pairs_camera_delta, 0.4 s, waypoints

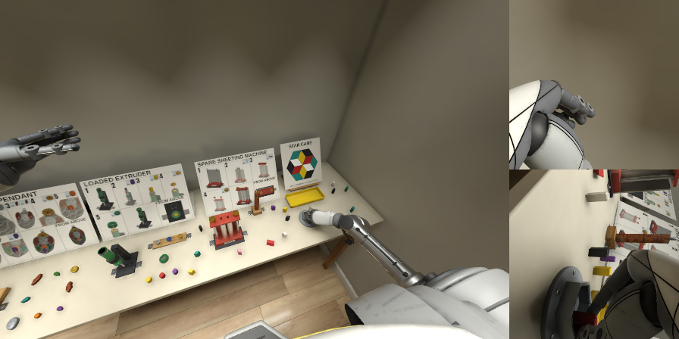R 298 231 880, -1 -3 100, -100 -3 -1, 3, tips 16 37 134, 17 66 135, 7 47 72, -11 44 65. L -440 -76 401, 72 -46 52, 69 39 -61, 104, tips 9 10 133, 25 -112 135, 7 -113 135, -11 -113 131. Base. Camera 800, 0 -74 -67

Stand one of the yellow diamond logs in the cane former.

R: position x=+0 y=-5 z=-5 grip=+3 thumb thumb_x=+0 thumb_y=-4 thumb_z=+0 index index_x=+0 index_y=+1 index_z=+0 middle middle_x=+0 middle_y=+0 middle_z=+2 ring ring_x=+0 ring_y=-1 ring_z=+3 | L: position x=+0 y=+0 z=+0 | base forward=+0 left=+0 turn_left=+0.0
